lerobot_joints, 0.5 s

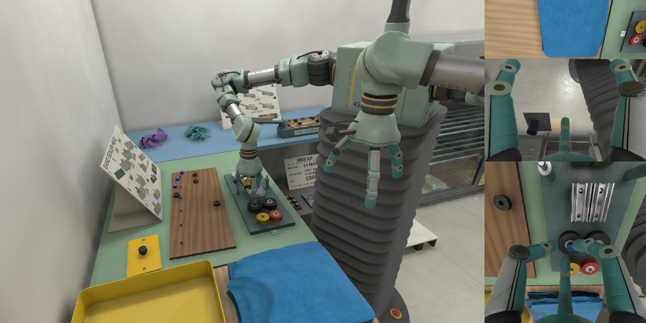R joints 72 65 -106 128 -141 82 105, 331 -309 90, 0 0 -100, -49 87 0, 28, tips 0 -21 146, 19 11 146, -19 11 146. L joints 99 33 -84 113 -119 120 -50, 436 123 360, 0 0 -100, 0 -100 0, 142, tips 0 82 147, 71 -41 147, -71 -41 147. Torso joints 497. Base. Camera 971 299 674, -63 -63 -46, -69 72 -4
{"right_j1.pos": 71.8, "right_j2.pos": 65.4, "right_j3.pos": -106.3, "right_j4.pos": 127.5, "right_j5.pos": -141.2, "right_j6.pos": 82.1, "right_j7.pos": 105.3, "right_grip.pos": 20, "right_thumb_x.pos": 0.0, "right_thumb_y.pos": -21.3, "right_thumb_z.pos": 145.7, "right_index_x.pos": 19.0, "right_index_y.pos": 11.1, "right_index_z.pos": 145.8, "right_middle_x.pos": -19.3, "right_middle_y.pos": 10.9, "right_middle_z.pos": 145.7, "left_j1.pos": 99.5, "left_j2.pos": 32.9, "left_j3.pos": -84.1, "left_j4.pos": 112.7, "left_j5.pos": -119.2, "left_j6.pos": 119.8, "left_j7.pos": -49.8, "left_grip.pos": 100, "left_thumb_x.pos": 0.0, "left_thumb_y.pos": 82.0, "left_thumb_z.pos": 146.6, "left_index_x.pos": 71.1, "left_index_y.pos": -41.1, "left_index_z.pos": 146.5, "left_middle_x.pos": -71.1, "left_middle_y.pos": -41.0, "left_middle_z.pos": 146.5, "t1.pos": 497.4, "forward.pos": 0.0, "left.pos": 0.0, "turn_left.pos": 0.0}

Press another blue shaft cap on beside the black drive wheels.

{"right_j1.pos": 73.9, "right_j2.pos": 82.2, "right_j3.pos": -103.8, "right_j4.pos": 110.5, "right_j5.pos": -124.2, "right_j6.pos": 74.2, "right_j7.pos": 71.7, "right_grip.pos": 26, "right_thumb_x.pos": 0.0, "right_thumb_y.pos": -26.5, "right_thumb_z.pos": 146.8, "right_index_x.pos": 22.5, "right_index_y.pos": 13.5, "right_index_z.pos": 145.8, "right_middle_x.pos": -23.3, "right_middle_y.pos": 12.8, "right_middle_z.pos": 146.1, "left_j1.pos": 99.4, "left_j2.pos": 33.0, "left_j3.pos": -84.2, "left_j4.pos": 112.6, "left_j5.pos": -119.3, "left_j6.pos": 119.7, "left_j7.pos": -50.0, "left_grip.pos": 100, "left_thumb_x.pos": 0.0, "left_thumb_y.pos": 82.0, "left_thumb_z.pos": 146.6, "left_index_x.pos": 71.1, "left_index_y.pos": -41.1, "left_index_z.pos": 146.5, "left_middle_x.pos": -71.1, "left_middle_y.pos": -41.0, "left_middle_z.pos": 146.5, "t1.pos": 497.4, "forward.pos": 0.0, "left.pos": 0.1, "turn_left.pos": 0.0}
